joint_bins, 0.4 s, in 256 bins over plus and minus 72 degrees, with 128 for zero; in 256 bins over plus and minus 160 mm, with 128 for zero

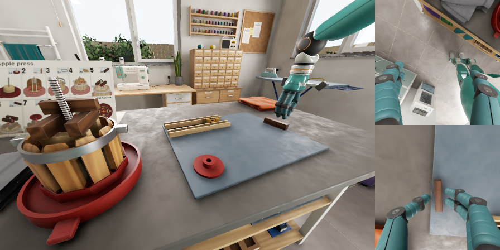R joints 75 113 -106 86 116 -56 -98, 261 -671 894, 1 0 -100, 23 97 0, 29, tips 0 -23 146, 12 22 147, -12 22 147. L joints 103 112 -63 120 -58 108 -52, 275 392 1181, 0 0 -100, 0 -100 0, 126, tips 0 75 145, 12 -74 147, -12 -74 147. Torso joints 484. Base. Head -42 26. Camera 176 -62 1071, 67 -61 -44, -67 -74 0

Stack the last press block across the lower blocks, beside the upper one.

123 122 124 126 132 137 127 60 128 127 128 128 128 128 128 128 128 128 128 128 128 128 128 128 255 128 128 128 128 128 128 128 128 128 128 128 128 128 128 128
